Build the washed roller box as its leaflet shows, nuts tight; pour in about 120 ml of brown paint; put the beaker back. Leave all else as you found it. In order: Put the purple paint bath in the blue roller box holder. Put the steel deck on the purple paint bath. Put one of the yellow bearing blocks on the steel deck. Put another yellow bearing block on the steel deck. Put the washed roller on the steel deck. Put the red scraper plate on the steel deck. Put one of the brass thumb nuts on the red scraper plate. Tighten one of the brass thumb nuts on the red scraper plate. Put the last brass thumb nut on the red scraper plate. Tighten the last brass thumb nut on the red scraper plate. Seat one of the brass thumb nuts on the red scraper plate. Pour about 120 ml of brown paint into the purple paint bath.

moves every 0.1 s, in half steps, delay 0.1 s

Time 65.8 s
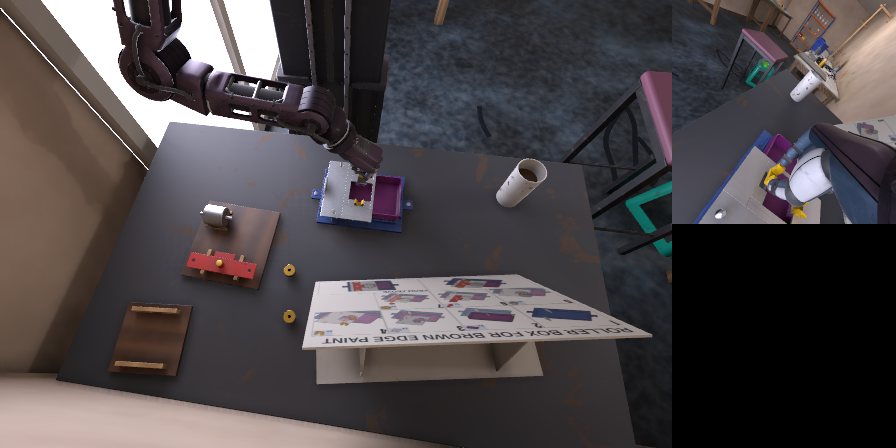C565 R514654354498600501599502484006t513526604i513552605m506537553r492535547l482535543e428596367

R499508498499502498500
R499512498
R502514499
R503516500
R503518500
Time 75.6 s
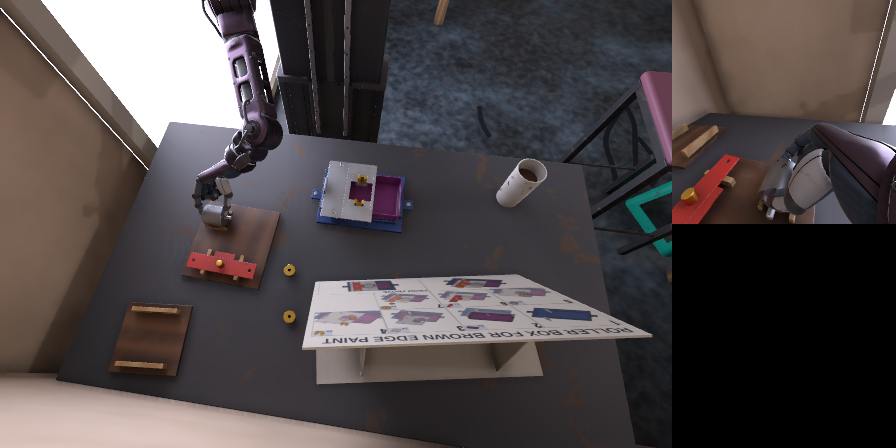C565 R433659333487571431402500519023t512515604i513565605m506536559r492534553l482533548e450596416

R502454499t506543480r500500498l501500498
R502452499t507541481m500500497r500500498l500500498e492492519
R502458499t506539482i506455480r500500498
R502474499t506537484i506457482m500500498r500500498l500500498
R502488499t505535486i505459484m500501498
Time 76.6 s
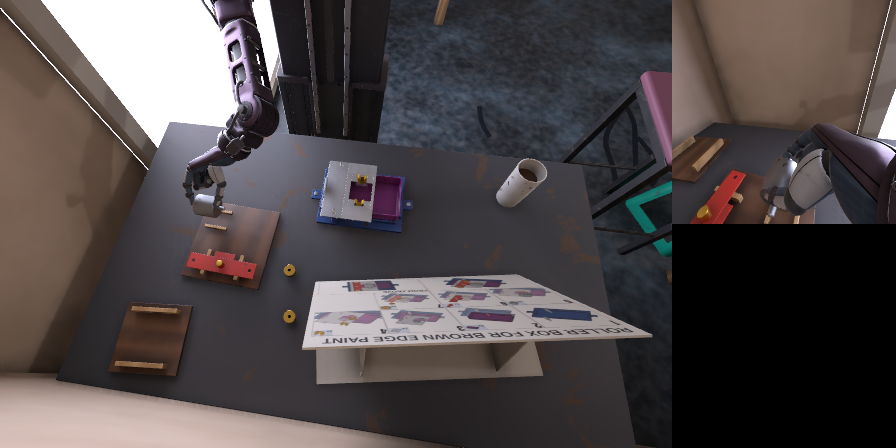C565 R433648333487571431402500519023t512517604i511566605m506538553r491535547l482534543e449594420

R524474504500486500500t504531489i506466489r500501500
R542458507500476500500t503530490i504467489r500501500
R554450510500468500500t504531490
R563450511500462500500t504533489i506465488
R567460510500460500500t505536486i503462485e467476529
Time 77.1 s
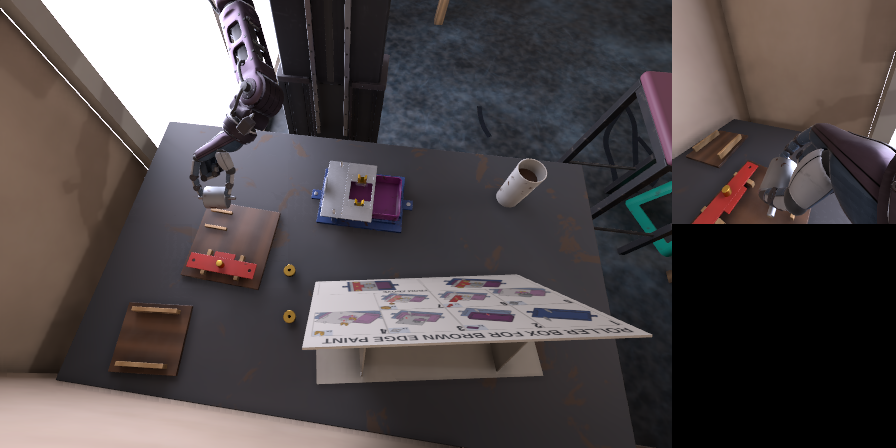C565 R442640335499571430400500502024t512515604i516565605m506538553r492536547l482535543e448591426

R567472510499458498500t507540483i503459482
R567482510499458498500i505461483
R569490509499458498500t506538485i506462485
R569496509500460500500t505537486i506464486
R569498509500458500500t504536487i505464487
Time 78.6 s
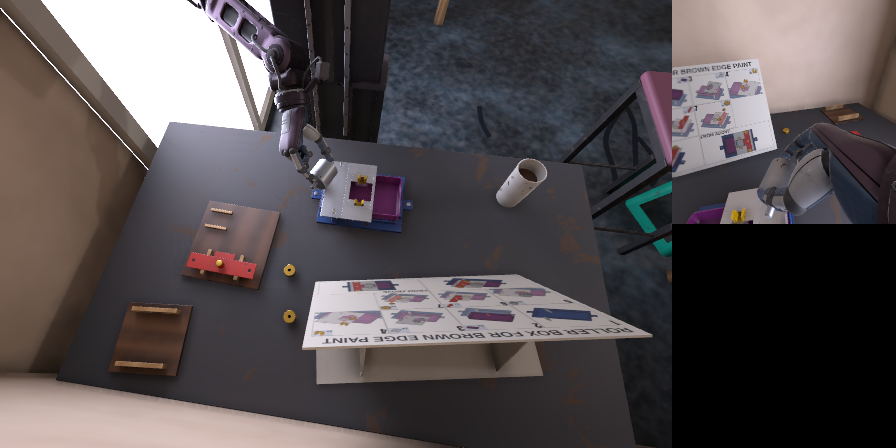C565 R494635344561571465449502414024t513515604i515565605m506538553r492536547l482535543e430589424

R569530506502458499500t505537486i501463485
R563540505502462499500t508540483i501460482
R556546506502466499500i502459481
R542542505502476499500t509540483i504460482
R530534502502484499500t507538484i505462484
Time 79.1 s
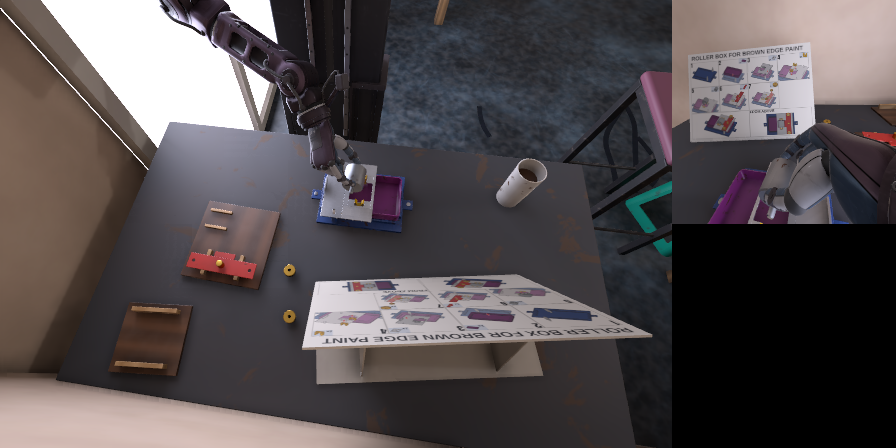C565 R509644347569571486478502403024t513515604i513565605m506538553r492536547l482535543e430594412

R517522499500490500500t505537485i506463486
R510514500500494500500t503535487i506465488
Rt502534488i506466488
Rt501533488i505467488
Rt501532489i505467489
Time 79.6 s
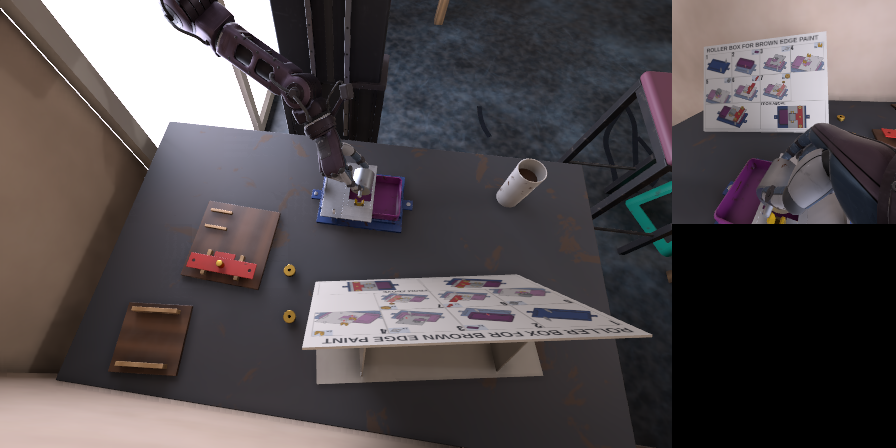C565 R512648347570571491484503401024t516515604i512565605m506538553r492536547l482535543e432596409

Rt501532489
Rt506540483i498459481
R500504497502502499500t511543480i497456477
R497508497505504496500t513543480
R496512498505508493500t513540482i504458481
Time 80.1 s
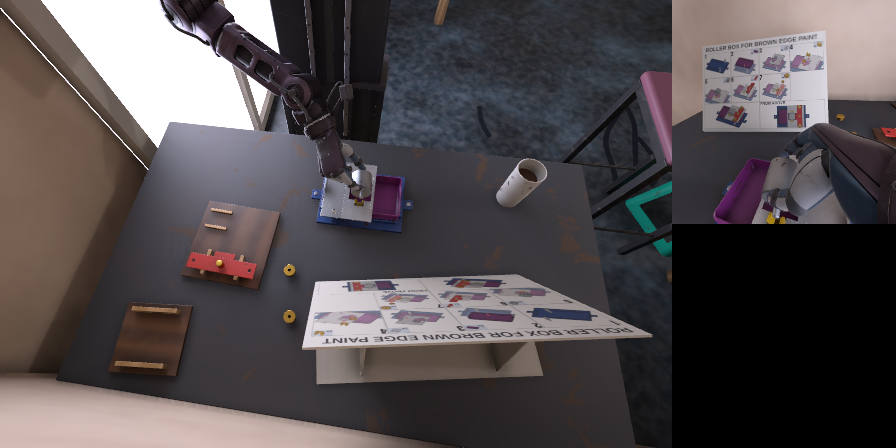C565 R512649347570570490483503401023t510516604i515566605m506538553r492536547l482535543e432596409

R496512498505510493500t509538484i505460484
R497512500503508495500t504535486i506462486e507500505
Rt499532488i506465488e499500498
Rt497529490i506467490
Rt496530490i506467489
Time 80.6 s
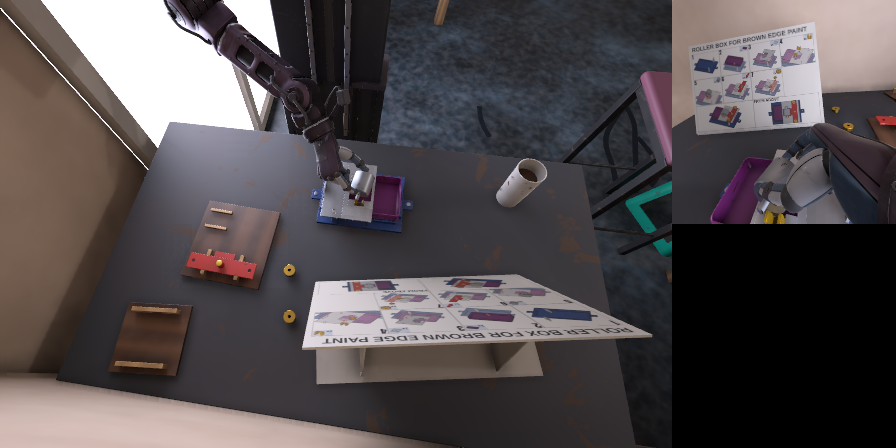C565 R511651347573567489478507403023t520517604i511566605m506538553r492536547l482535543e433596410

Rt495531489i505464487
Rt495533488
R504500499500496503500t495530490i506467489
R506498498497494505500t494527492i505469491
R506498498495494507500t493525493i505471492
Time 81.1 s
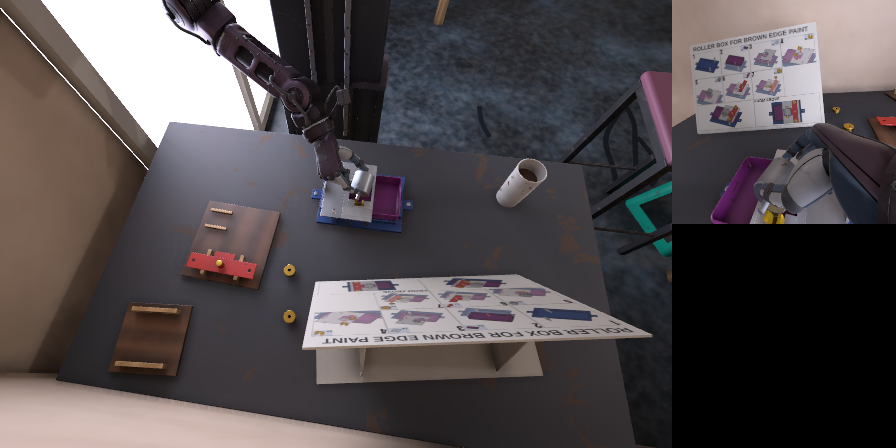C565 R511651347572568490479507402023t519516604i511566605m506538553r492536547l482535543e433596410

R507496499495492507500t493524493i505472492
R507496499495492507500t493524493i504473493
R506498498495494507500i504474493
Rt496523494
hold
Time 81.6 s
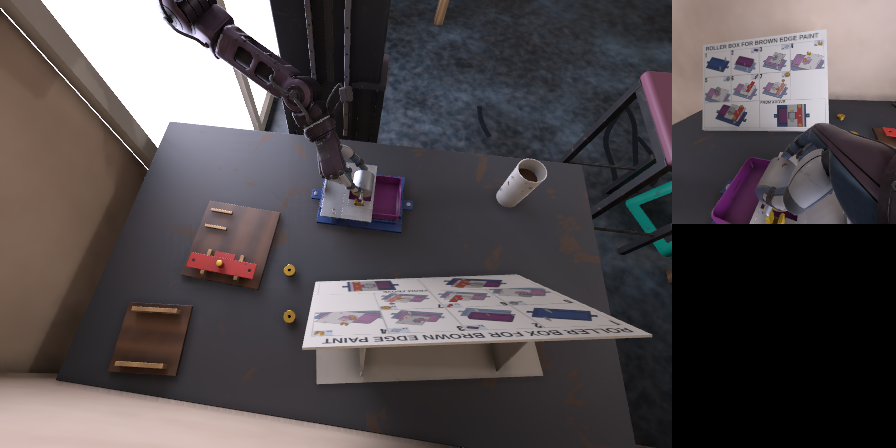C565 R512650347570571491484502401024t514516604i513566605m506538553r492536547l482535543e432596408

hold
Rt500522494i502475493
Ri501475494
Rt501522495
R500502500501504502500
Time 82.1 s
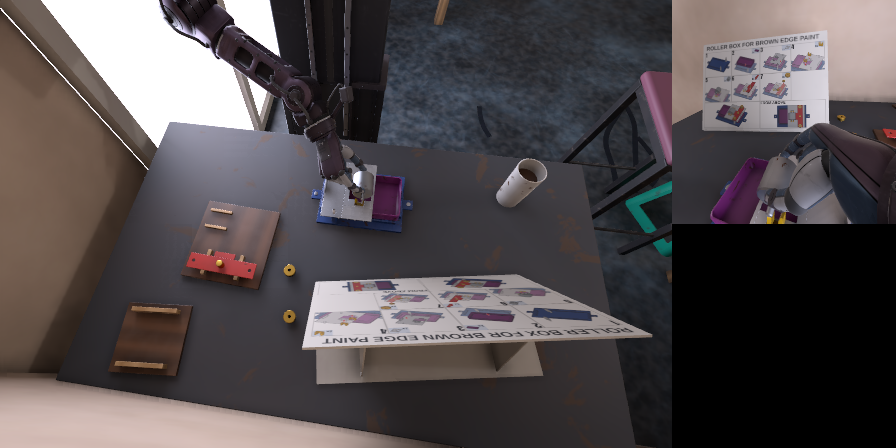C565 R512650347570571490484502401024t511516604i514566605m506538553r492536547l482535543e432596408

R499502498501506502500
R499502498500508500500
R499504498500506500500
R499508498
R502510499t502522495
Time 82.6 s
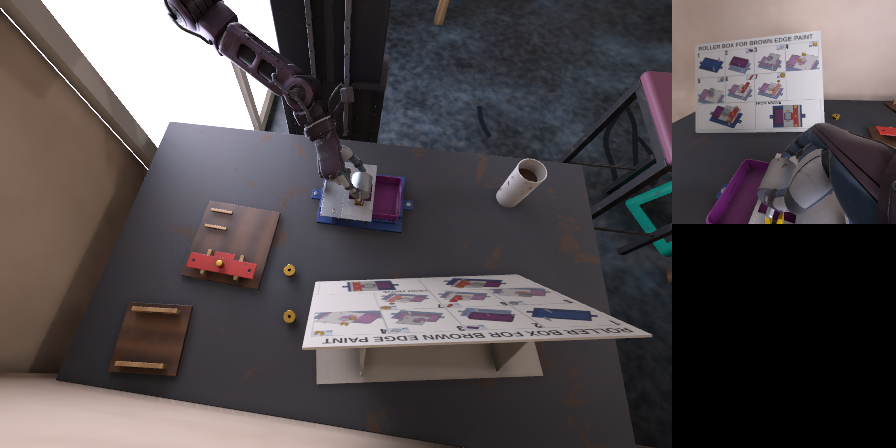C565 R511650346569571487480502402024t511515604i513566605m506538553r492536547l482535543e433596410

hold
hold
hold
hold
R500504503500498500500
R500504503498496501500
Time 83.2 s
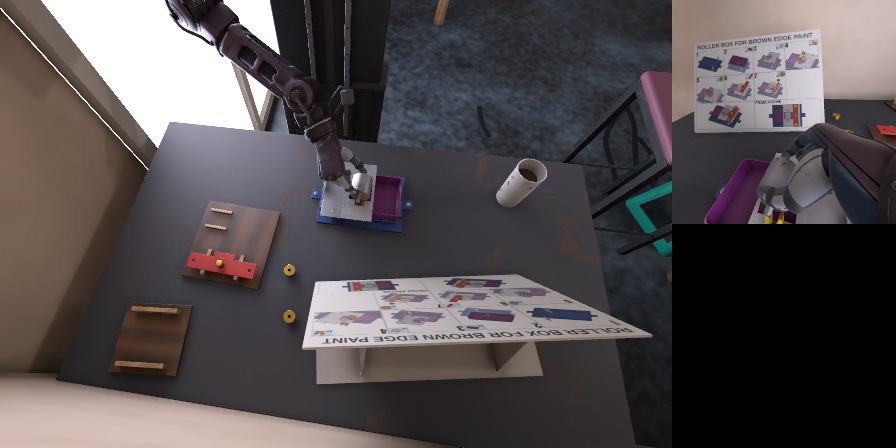C565 R511651346569571487480502402024t514516605i513566605m506538553r492536547l482535543e434596410

R500506503498494501500t498521494
R500506503497494503500
R501506504
R501506507
R502506509t496520495
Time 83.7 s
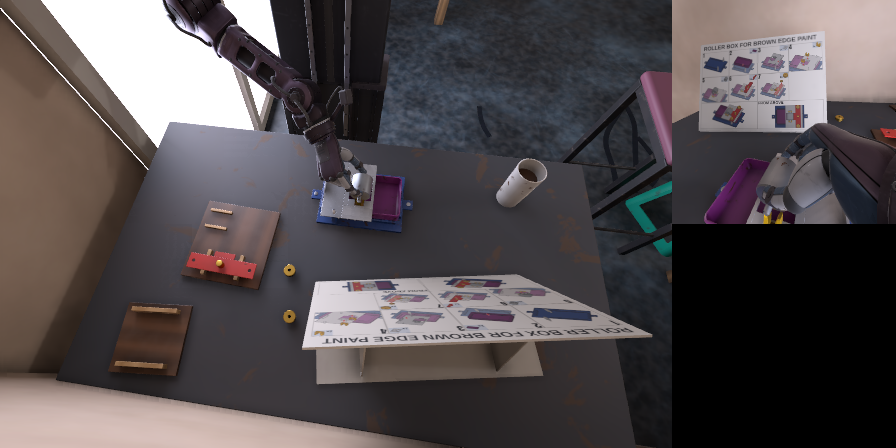C565 R511651346569571488483500401023t515516604i513567606m506538553r492536547l482535543e433596409

R500506510
R502506512
R500506513
R501506514
R501506514
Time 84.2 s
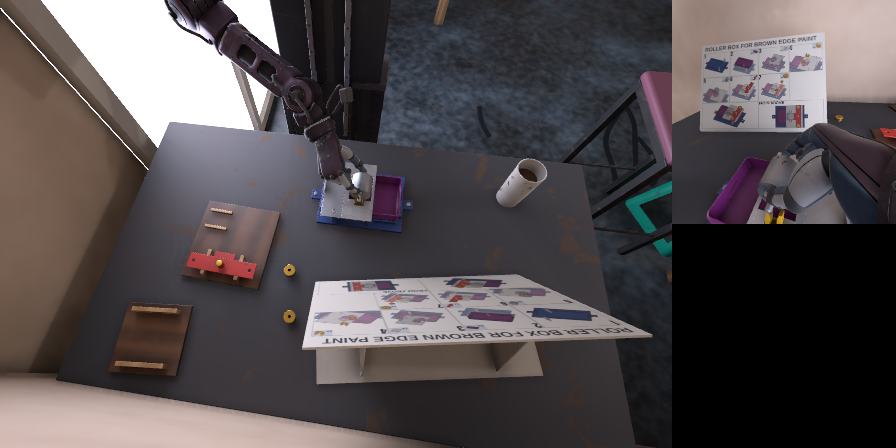C565 R512651347569571488483500401023t514518604i513569606m506538553r492536547l482535543e433596410

Rt496517496
hold
R500508510
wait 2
R501506507
hold
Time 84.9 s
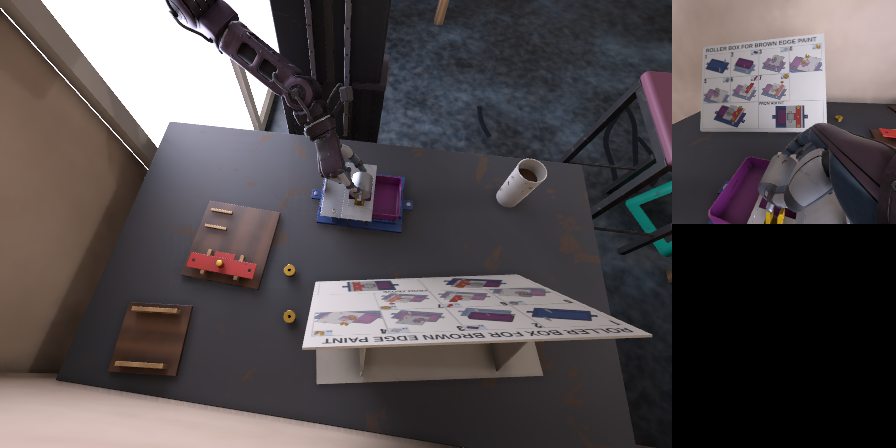C565 R512650347569571487483499401022t514519604i514570606m506538553r492536547l482535543e434596411

R499504506
R499502506
hold
R501502504
R502502506
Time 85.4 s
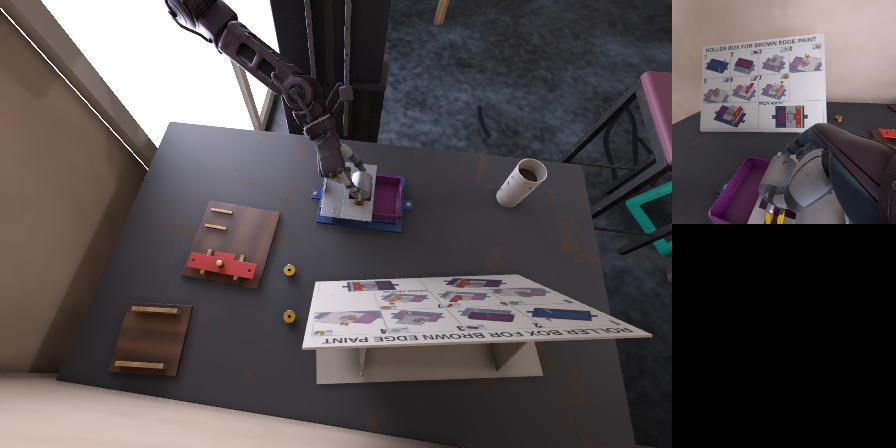C565 R512650347569571488483500401022t512519604i513569606m506538553r492536547l482535543e433596411

R501500507
hold
R501502507t500517495
R503498503t504521495i503473493
R504496502t507523495i503475493
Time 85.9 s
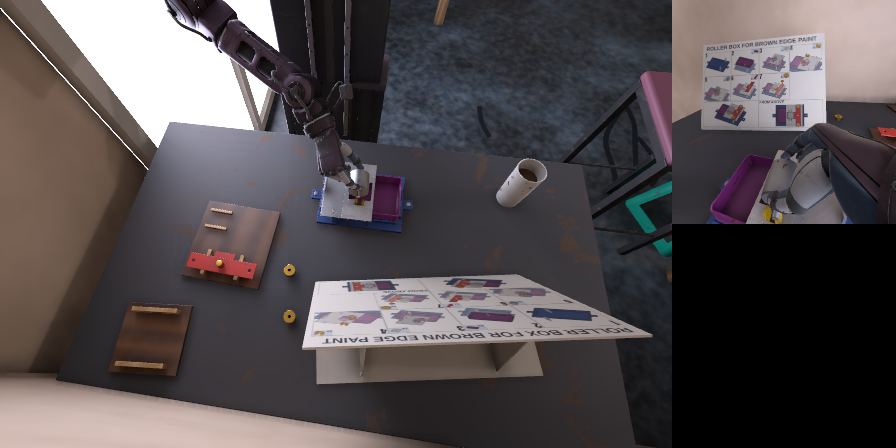C565 R511650349569572488483500401024t507515604i513565606m506538553r492536547l482535543e433596411

hold
hold
hold
R502502496502502499500
R501502492503502497500t506524494i501477494
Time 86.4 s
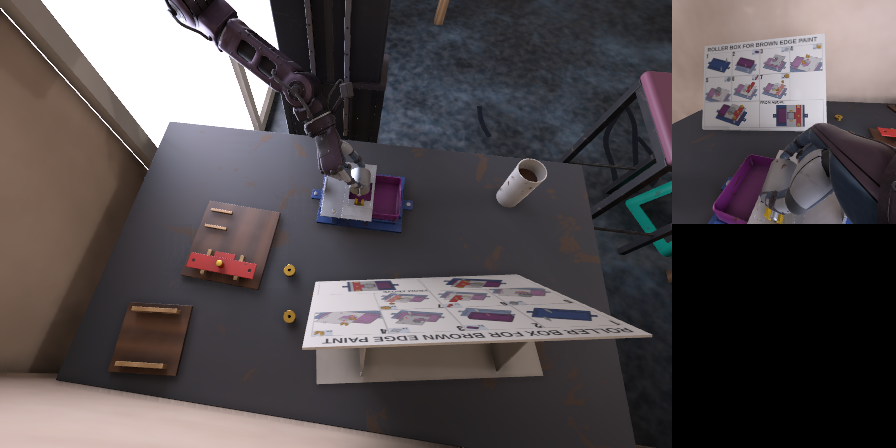C565 R512650349569572488483500401025t509514605i514564606m506538553r492536547l482535543e433595412

R501504489504504499500
R501504489
R501502492
hold
hold
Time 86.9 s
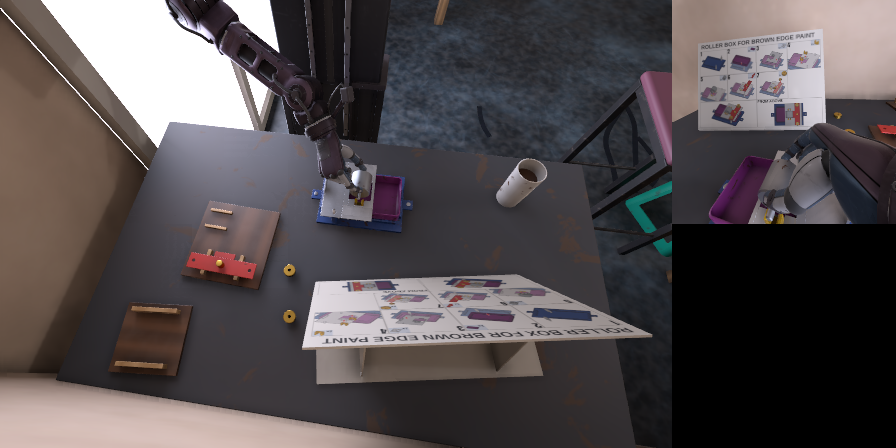C565 R512651347569571488481502402025t512514605i512564605m506538553r492536547l482535543e434596410

hold
R503500497500496500500
R503500495498494501500
R502504496
R500510497500498500500
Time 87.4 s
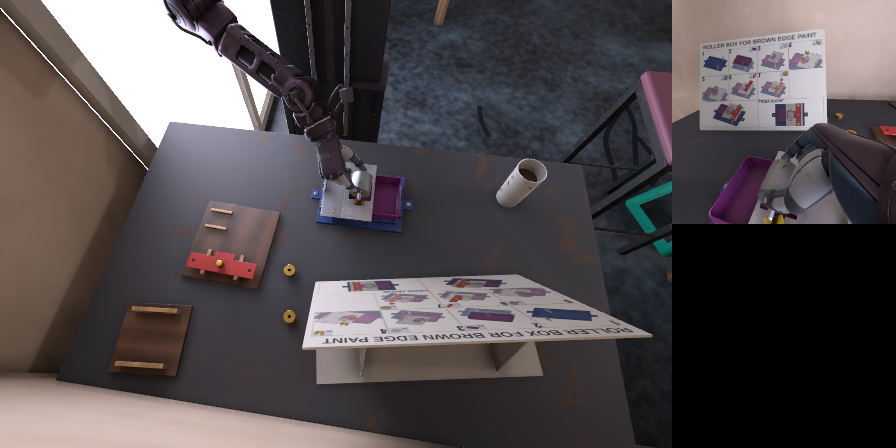C565 R512651347569571489483502401025t512514605i512564605m506538553r492536547l482535543e433596409

R502514499
R502516499
R502516499
R502516499
R502516499
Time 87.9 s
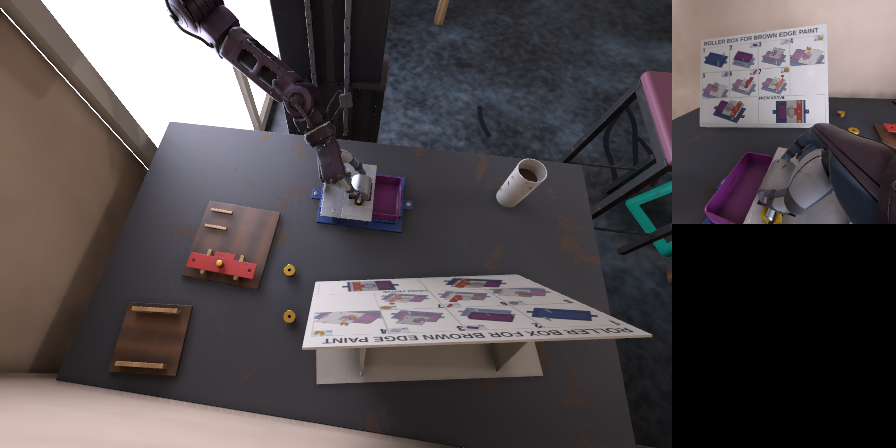C565 R512654347569571490484502401025t512514605i512564605m506538553r492536547l482535543e434597409

R503516500e507502499
Re503502497
hold
hold
R502500499t502519496i503482496
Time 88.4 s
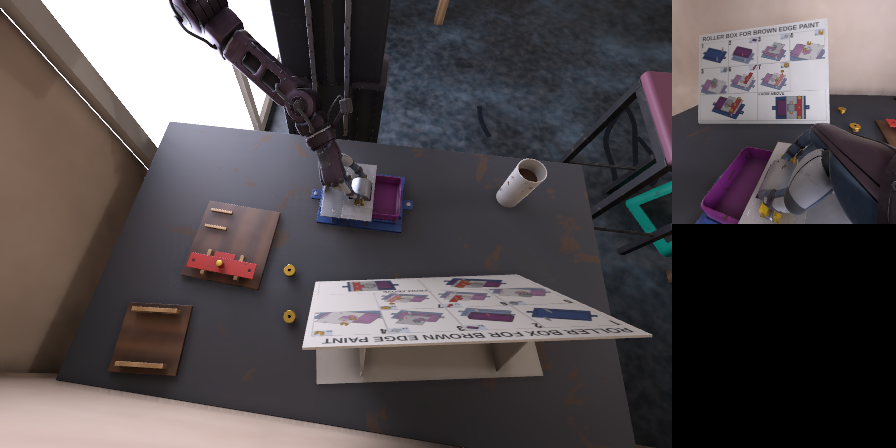C565 R512657347569571490484502401025t512514605i512564605m506538553r492536547l482535543e436597409

Rt501506499i501494499
Rt500499500i500501500
Rt500497500i499503500
Rt501495500i500505500
Rt501495500i500505500m500499504r500500503l500499503
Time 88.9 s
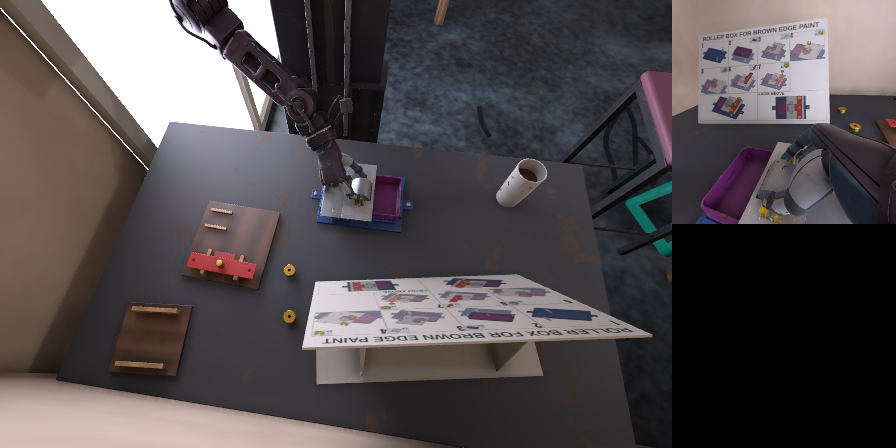C565 R512657347569571490484502401028t511511605i512566605m506538553r492536547l482535543e436597409

Rt501497500i501502500m500498506r500499503
Rt501500500m500499507r500498506l501498505
Rt500501500m500500505l500500503
Rm500500504r500500503
Rt500501500r500500502l500500501
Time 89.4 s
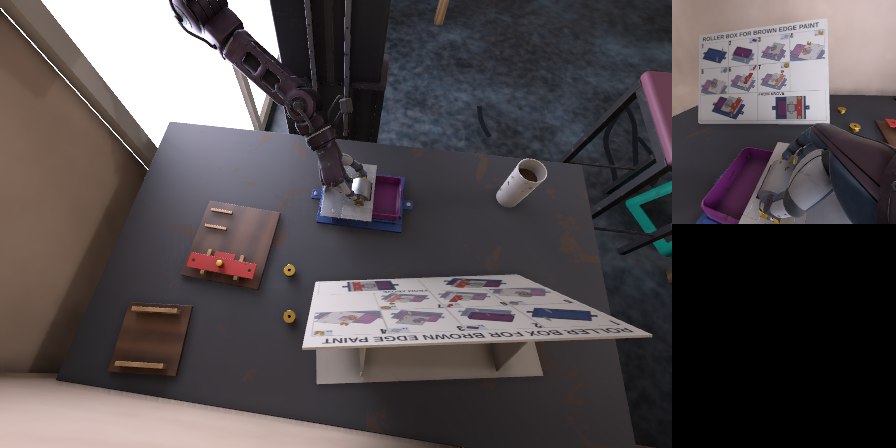C565 R512657347569571490484502401033t513508605i512570605m506537560r492534553l482533547e436597409

Rr500500502l500500501
hold
Rl500500501
Rl501499502
hold
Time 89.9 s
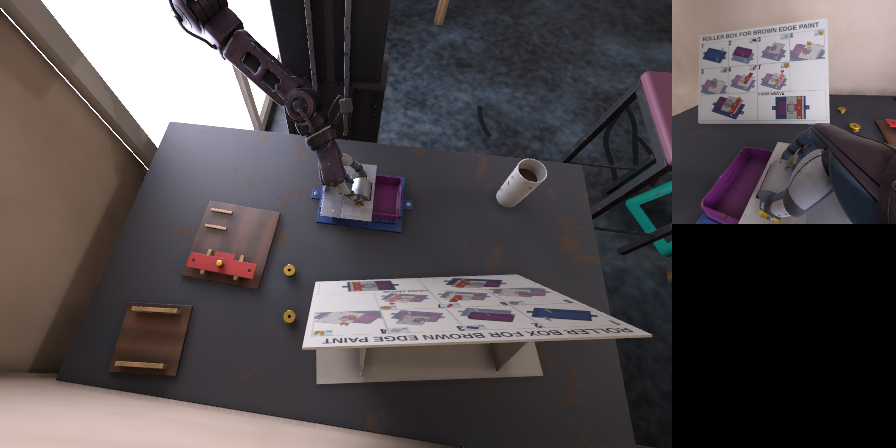C565 R512657347569571490484502401032t513509605i512570605m506536562r492534555l482534549e436597409

hold
hold
R500490497
R500476497
R500460497
R502452499
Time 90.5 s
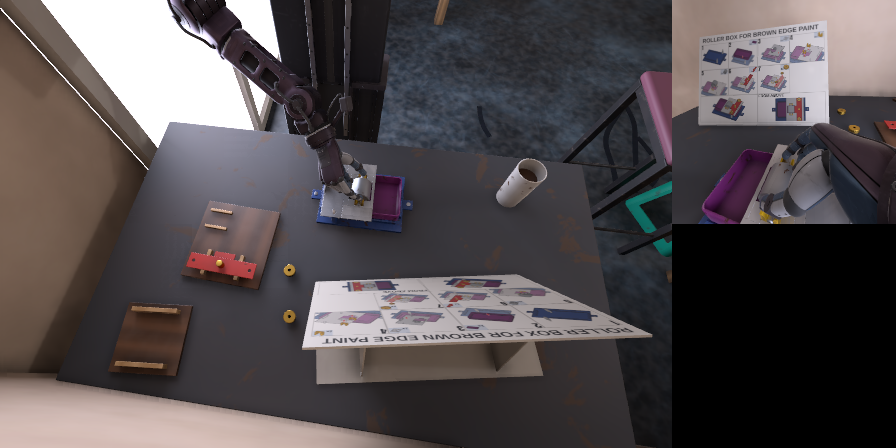C565 R512655347569571490484502401032t513509605i512570605m506536562r492534555l482533550e435597409

R502458499
R503468500
R503484497
R503494497
hold
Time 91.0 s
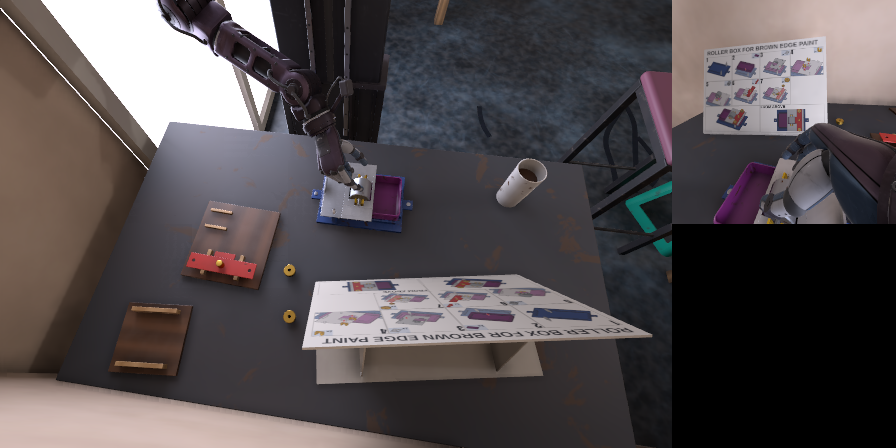C565 R512646347569571490484502401032t513509605i512570605m506536562r492534555l482533550e431596408

hold
Ri500501500m500500501
Rt500496501i502506501m499501510
Rt500489501i504512501m498510528
Rt500483499i506514500m499535540
Rt500485498i506513498m500546533
Rm501538516
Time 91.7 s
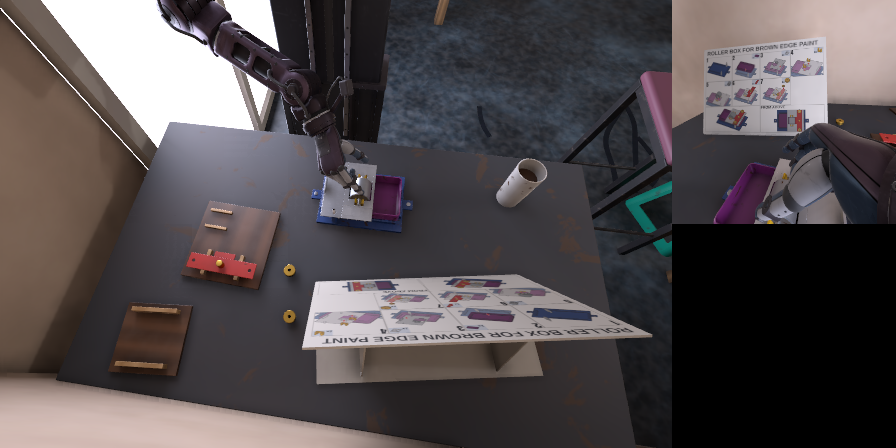C565 R512646347569571490484502401046t512501606i515580607m504540581r492534555l482533550e431596408

Rm502525502
Rm501512499
hold
hold
R496484495498496501500t500516501i500488501m500488500e479498483
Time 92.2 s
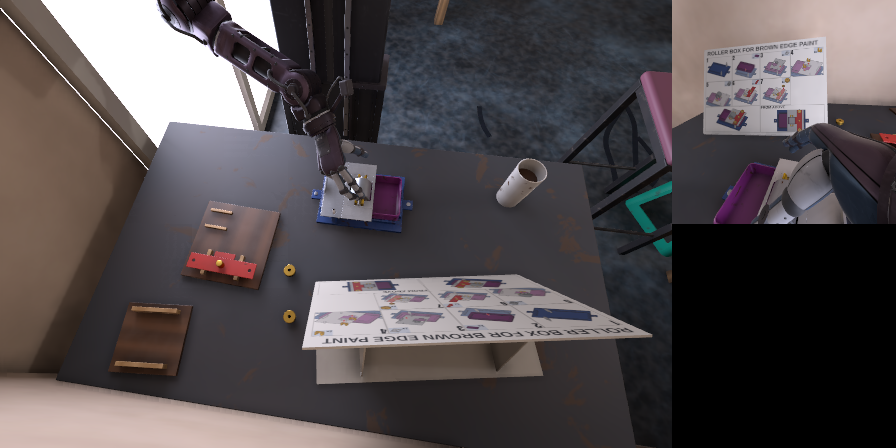C565 R512646347569571490484502401081t513490603i520589604m505589606r492534555l482533550e431596408

R490466490498492504500
R478440482501486507500t500514500i500488500m500489499
R471422477502482509500t500511500i500490500m500489500
R463408473500474513500t500514500i500489500m500488500
R458408470498470514500t500514500i500489500m500488500e420468407
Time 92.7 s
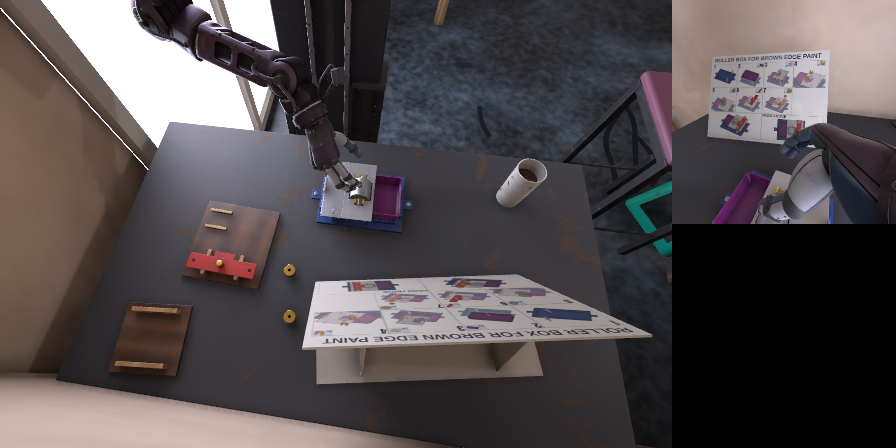C565 R508635344567574495492501400055t513507604i520574605m505575605r492534555l482533550e421594400

R451422468498466517500t500507500i500489500m500488500e419458399
R447442466498464517500t500503500i500495500m500495500
R446462464498464517500t500502500i500494500m500495500
R446476461497464518500i500497499m500498499
R446488461495464517500t501509498i500494499m500494498r500500499l500500498
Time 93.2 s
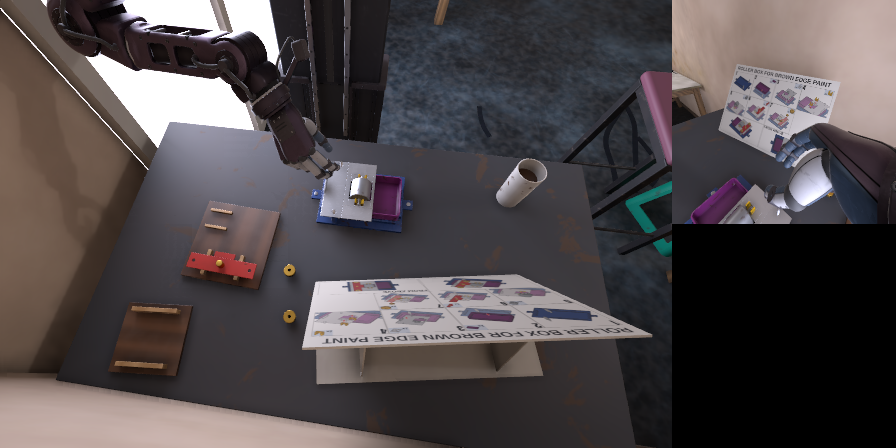C565 R495618337555583511519500402029t513519604i520560606m505561606r492534555l482533550e402584378

R446494461494462518500t500503499i500497499m500498499r500499500l500500499
R444498463493462516500t501510498i499494499m500495499r500500498l500500498
R446498464493464516500t499497501i500502500m500501501r500500501l500500501
R444498465491464515500i500503501
R444498465490464516500
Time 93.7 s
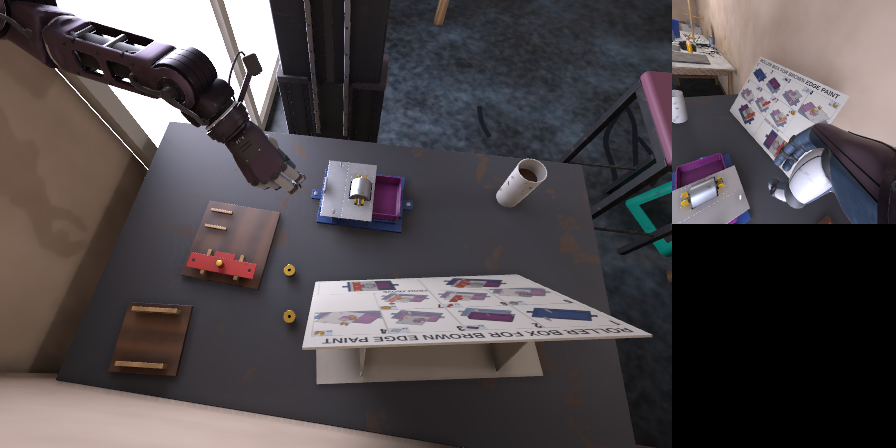C565 R480617328538590521549500413015t513527603i519554604m505556604r492534554l482533549e390567364

R444500465488464514500
R445500467488464514500
R445498467488464514500t500499500
R445498467487464513500
R445504467486464511500
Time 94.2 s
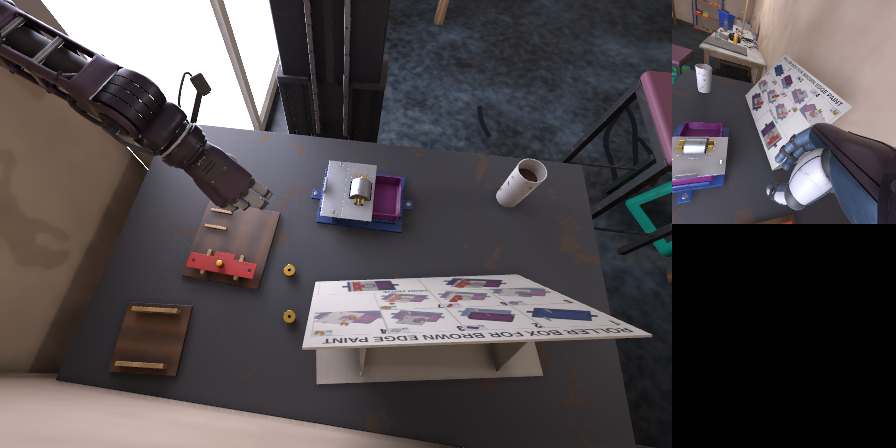C565 R465617320520596521573500431023t512522604i520558605m505558605r492534556l482533550e385552357

R445512467483462511500e495464484
R447524469483462511500
R448536470483464508500
R450560473485466507500
R454582475485470507500
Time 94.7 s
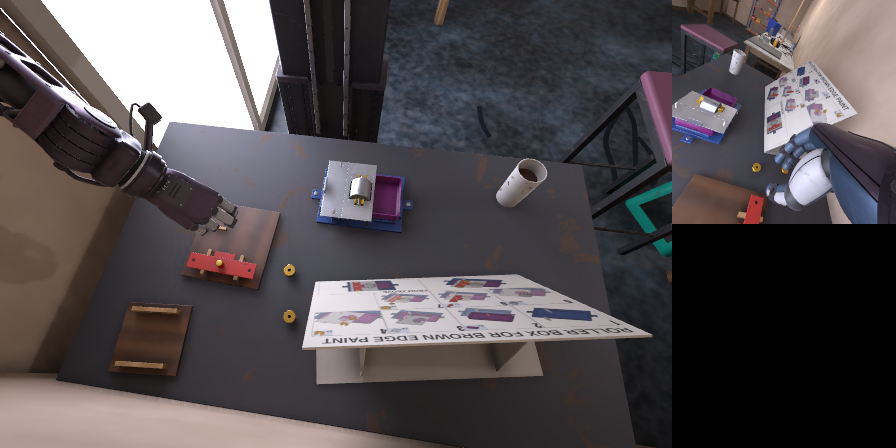C565 R451621311506599511590499457024t512521604i520558605m505558605r492534556l482533550e384546353

R464602480489474506500
R472608484491480505500
R477606488491484502500
R480594491491488502500
R487572493493490503500
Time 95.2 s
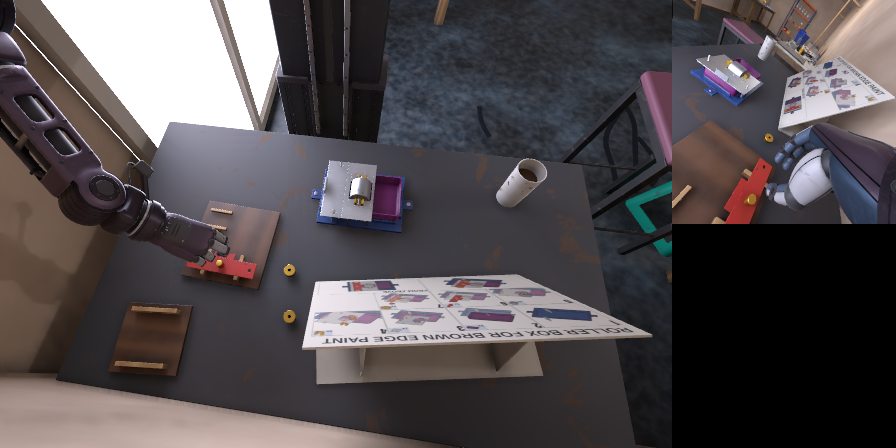C565 R441645306502600504597499476024t512521604i520558605m505558605r492534556l482533550e392560351

R492548496
R497524497497496503500
hold
hold
R501498502
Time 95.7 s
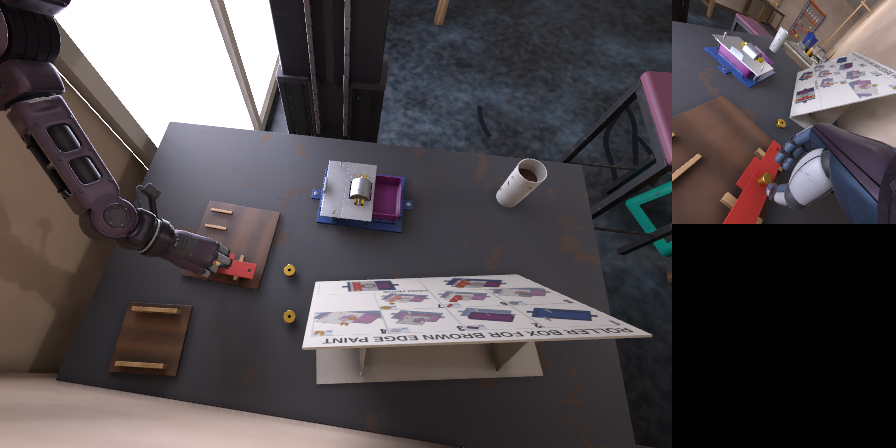C565 R439656305500600501598500481024t512521604i520558605m505558605r492534556l482533550e397568351

hold
hold
hold
R504498502
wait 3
R501508502
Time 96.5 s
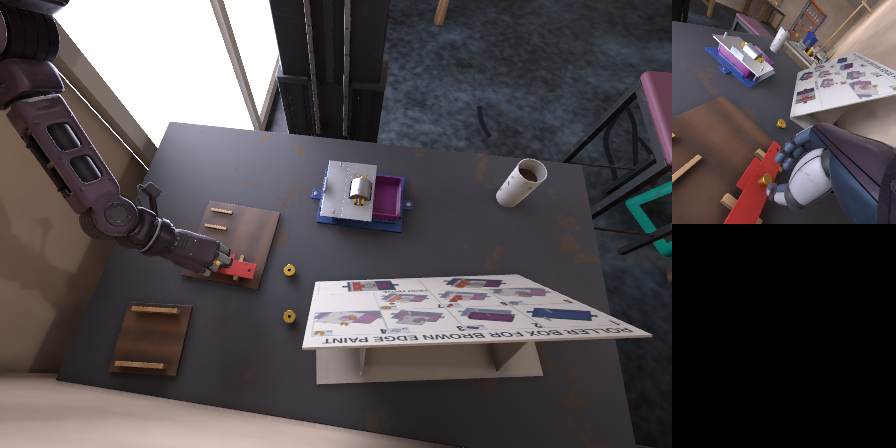C565 R439656305500600500598500481024t512521604i520558605m505558605r492534556l482533550e397568351

R501518502
R501526502e516514497
R501528502e517514496
R501526502
R501520502
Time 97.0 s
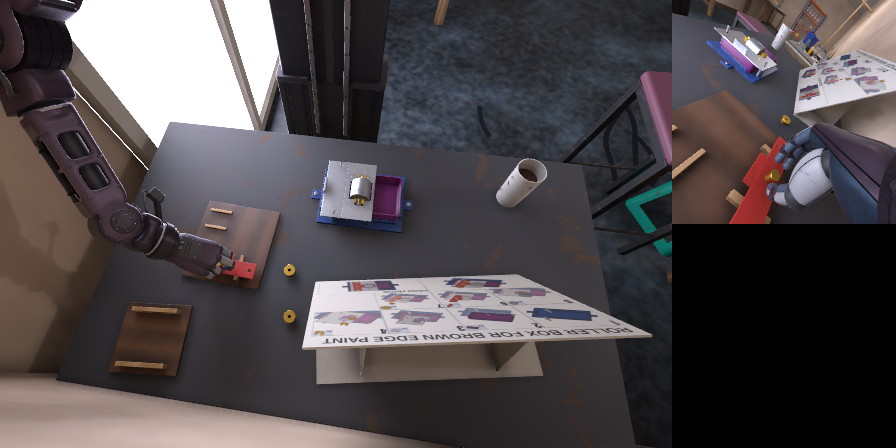C565 R439661305500600500598500481024t512521604i520558605m505558605r492534556l482533550e400570351

R501512502
hold
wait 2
Rt500505500i500495500m500496500
hold
Ri500494500m500495500
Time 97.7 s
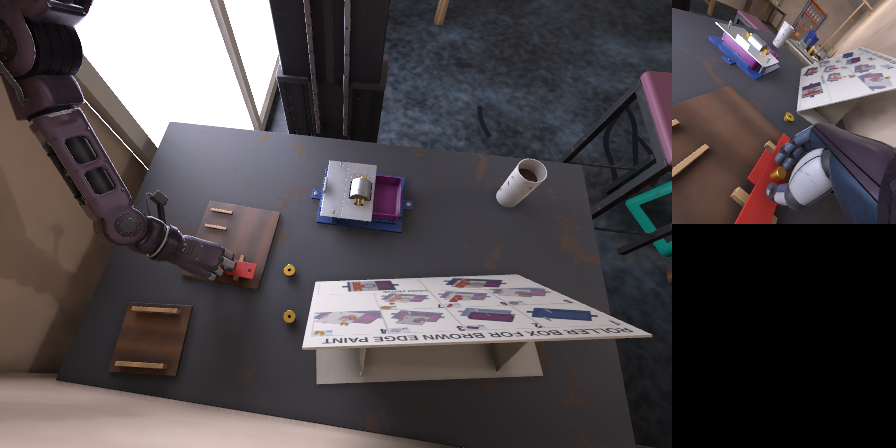C565 R439663305500600500598500481023t512522604i520557606m505557605r492534556l482533550e402572351

Rt500504500i500494500m500495500
Rt500504500i500494500m500495500
Rt500504500i500494500m500495500
Rt500502500i500499499m500495500
Rt501503499i499497499m500499499
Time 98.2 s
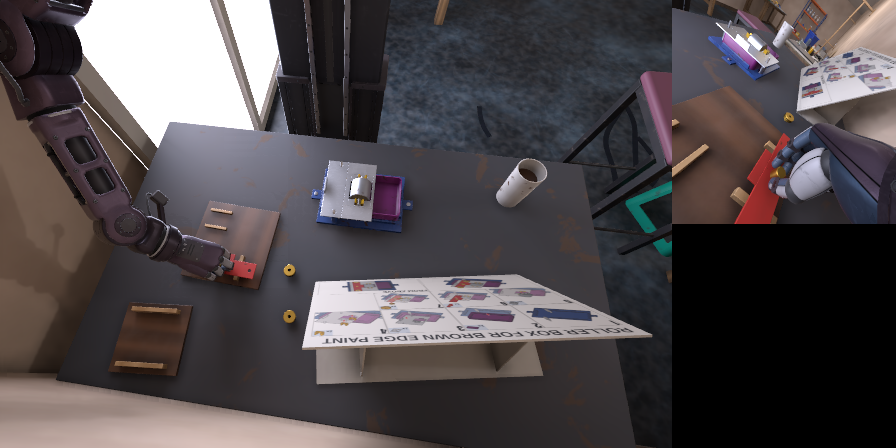C565 R439663305500600500598500481009t512528605i520549606m505550605r492534556l482533550e402572351

Rt501510497i499495498m500497498r500500498l500500498
Rt501511496i499494498
R503494500m500496498r500500497l501500498
R503482500t501510497i499493498m499495498l501501498
R502466499t501510497r500500498
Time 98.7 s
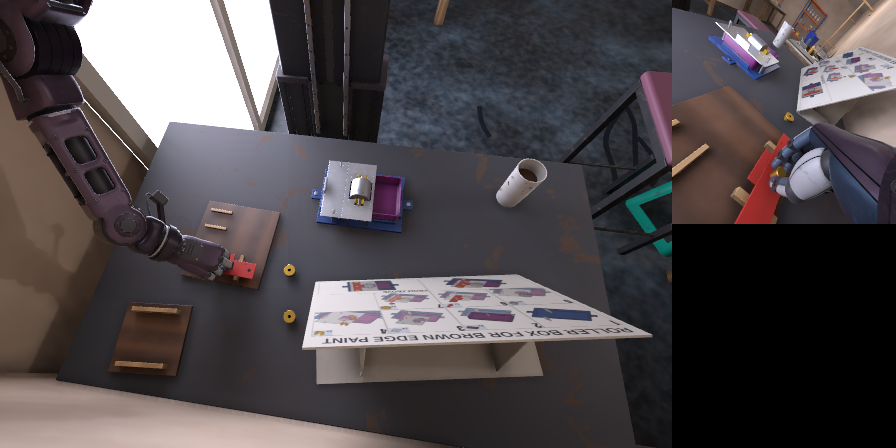C565 R439663305500600500598500481007t513529604i520548606m506549605r492534554l482533548e401572351

R503454500r500500498l500500498
R501450502t501511497m500495498r500500498l500500498
R503458503t502513496i498493497m500494497r500500498
R503472500t502514495i498492497r500500498l500500498
Rr500500498
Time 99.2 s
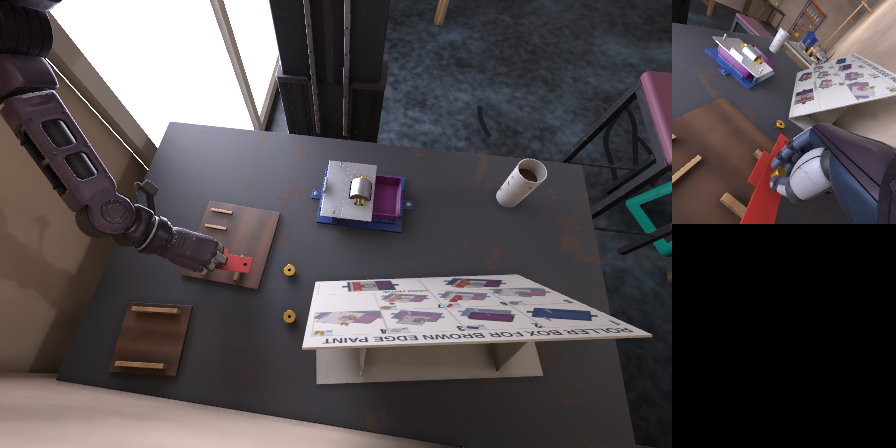C565 R439654305500600500598500481006t512529604i521547606m505549605r492534551l482534545e395566351

R503496500r500501498l500501498
hold
hold
R511484507500506500500
R520470512500514500500m500493497r499501499l500501499e480470503
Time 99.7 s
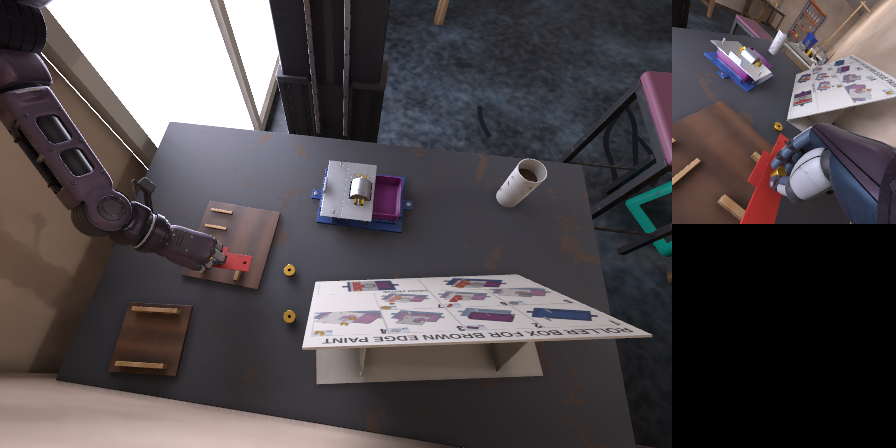C565 R439652305500600500598500481006t512530604i521547606m505549605r492535548l482535543e395565351

R533454522500524500500
R542448530500532500500
R547452536502534499500e474458506
R549462535502532496500e482490522
R552472535502532496500e489530553
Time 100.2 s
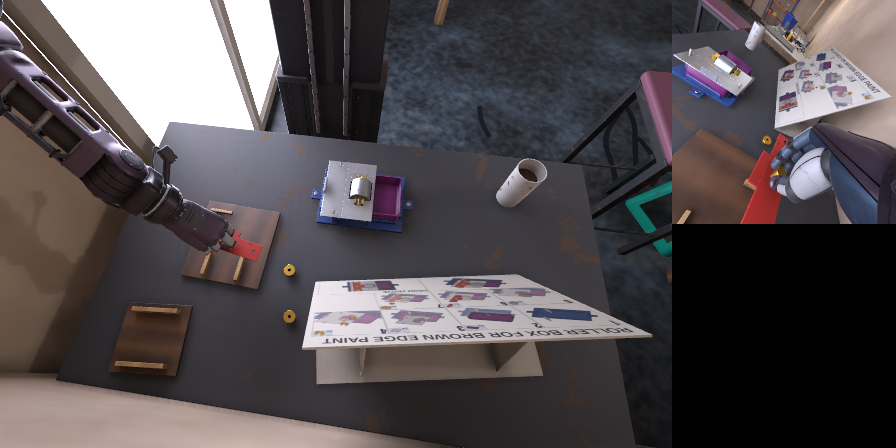C565 R446643310500600500593500462006t512530604i521547606m505549605r491535547l482535542e389555352

R553480537500536497500
R553486540500540500500
R554492539499542498500
R556496537499542498500
R554498536499542498500
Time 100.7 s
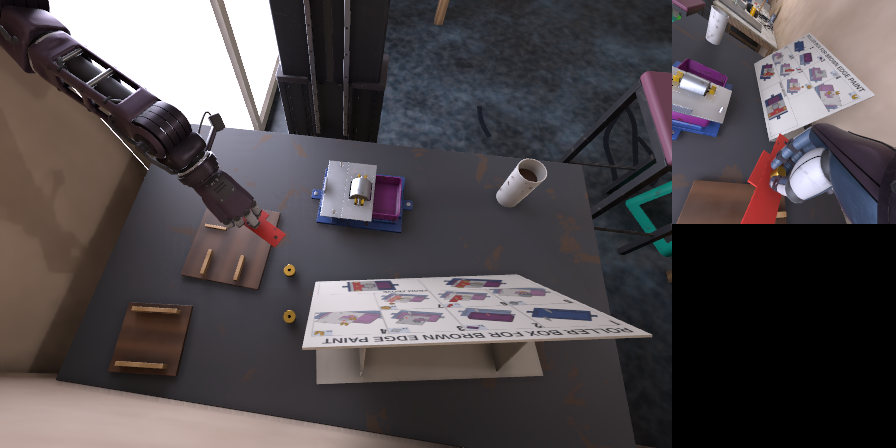C565 R460638321502600501574498433006t512530604i521547606m505549605r491535547l482535542e389566366

R556498537499540498500
R557500539499540498500
R557500539498540501500
R557500539500540500500
R557500539499540498500
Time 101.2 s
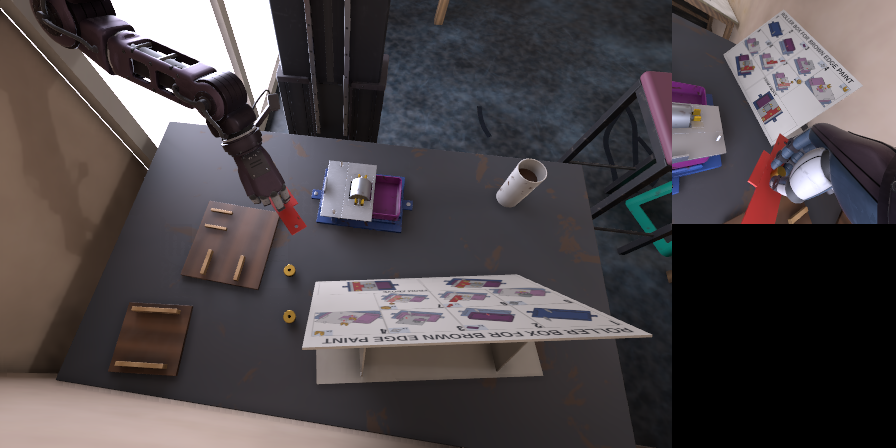C565 R472638329503600499550498414006t512530604i521547606m505549605r491535547l482535542e400582380

R556500537499540498500i497491497r500501500
R557502539497540500500
R557506539498540501500
R557514539500540500500e606534584
R558524538499540498500e617522598
